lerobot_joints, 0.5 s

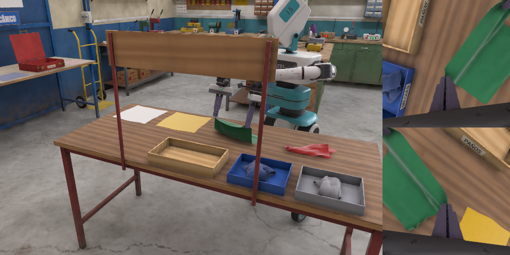R joints 110 21 -114 79 99 -68 10, 598 -114 922, 26 1 -96, 69 -71 18, 2. L joints 104 23 -105 78 92 -74 11, 598 114 923, 26 -1 -97, -68 -71 -18, 2. Torso joints 313. Base. Camera 1794 982 1523, -62 -68 -39, -74 68 0
{"right_j1.pos": 109.5, "right_j2.pos": 20.9, "right_j3.pos": -114.4, "right_j4.pos": 78.7, "right_j5.pos": 99.2, "right_j6.pos": -68.2, "right_j7.pos": 9.9, "right_grip.pos": 2, "left_j1.pos": 103.6, "left_j2.pos": 22.7, "left_j3.pos": -104.7, "left_j4.pos": 78.2, "left_j5.pos": 92.0, "left_j6.pos": -74.4, "left_j7.pos": 10.5, "left_grip.pos": 1, "t1.pos": 312.9, "forward.pos": 0.0, "left.pos": 0.0, "turn_left.pos": 0.0}

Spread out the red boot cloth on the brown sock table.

{"right_j1.pos": 100.3, "right_j2.pos": 14.6, "right_j3.pos": -113.8, "right_j4.pos": 62.1, "right_j5.pos": 98.3, "right_j6.pos": -65.9, "right_j7.pos": 1.5, "right_grip.pos": 3, "left_j1.pos": 95.8, "left_j2.pos": 16.0, "left_j3.pos": -104.9, "left_j4.pos": 62.1, "left_j5.pos": 90.4, "left_j6.pos": -70.8, "left_j7.pos": 2.6, "left_grip.pos": 0, "t1.pos": 312.9, "forward.pos": 0.0, "left.pos": 0.0, "turn_left.pos": 0.0}
